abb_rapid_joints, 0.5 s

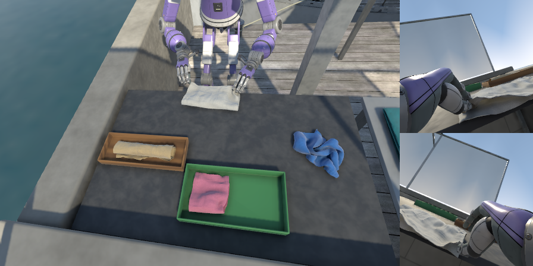R joints 20 29 -25 119 -44 -25 76, 507 -116 842, 72 26 -64, 67 -2 75, 38, tips 15 20 124, 21 73 125, 4 73 125, -13 74 121. L joints 23 26 -15 108 17 -7 23, 541 135 832, 67 -43 -61, -67 1 -74, 0, tips 13 -41 124, 22 -48 125, 3 -47 126, -13 -47 122. Torso joints 396. Base. Camera 1306 151 1647, -51 -17 -85, -15 98 -11
T_ROB_R: MoveAbsJ [19.7,28.9,-24.7,119.1,-44.1,-24.7,75.7], vmax, fine, tool0;
T_ROB_R: g_MoveTo 38.2;
T_ROB_R: Set_thumb [14.6,20.2,124.3];
T_ROB_R: Set_index [20.9,73.3,125.4];
T_ROB_R: Set_middle [4.3,73.3,125.0];
T_ROB_R: Set_ring [-12.9,74.1,121.4];
T_ROB_L: MoveAbsJ [23.0,26.4,-14.8,108.2,17.2,-6.7,22.7], vmax, fine, tool0;
T_ROB_L: g_MoveTo 0.0;
T_ROB_L: Set_thumb [13.3,-40.6,124.4];
T_ROB_L: Set_index [22.0,-48.2,125.0];
T_ROB_L: Set_middle [2.9,-47.0,125.5];
T_ROB_L: Set_ring [-12.8,-47.1,121.9];
Set_torso [396.3];
Set_base [0.0,0.0,0.0];

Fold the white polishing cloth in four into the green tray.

T_ROB_R: MoveAbsJ [18.8,29.6,-23.5,119.4,-43.9,-23.8,76.3], vmax, fine, tool0;
T_ROB_R: g_MoveTo 40.1;
T_ROB_R: Set_thumb [14.7,18.8,124.3];
T_ROB_R: Set_index [20.9,74.1,125.4];
T_ROB_R: Set_middle [4.3,74.1,125.0];
T_ROB_R: Set_ring [-12.9,74.9,121.4];
T_ROB_L: Set_thumb [17.6,-66.7,112.2];
T_ROB_L: Set_index [18.9,-32.5,117.6];
T_ROB_L: Set_middle [4.8,-38.7,120.9];
T_ROB_L: Set_ring [-12.8,-47.4,121.8];
Set_base [0.1,0.1,0.0];
